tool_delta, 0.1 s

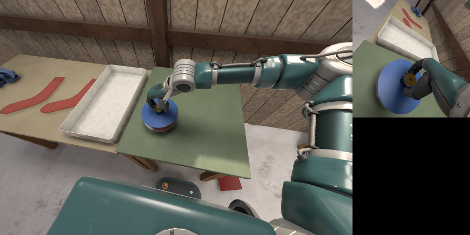R -75 421 310, 0 100 0, -89 0 46, 45, tips 15 16 124, 24 76 125, 6 77 125, -10 40 66, -22 39 59. Base. Camera 1381, 0 85 52, 100 0 0

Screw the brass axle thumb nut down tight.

R498501500500500463499t500500500i500500500m500500500r500500500l500500500 B500500500
